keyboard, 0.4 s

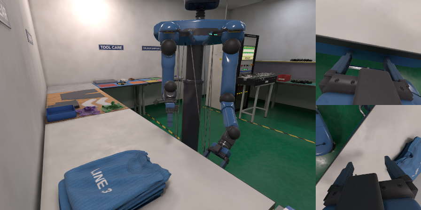R 66 382 854, -3 93 -37, -6 -38 -92, 94. L 265 551 701, -64 65 -42, -54 0 84, 94. Base. Camera 1278, 0 29 96, 100 1 0

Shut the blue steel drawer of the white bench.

L> a4 s3
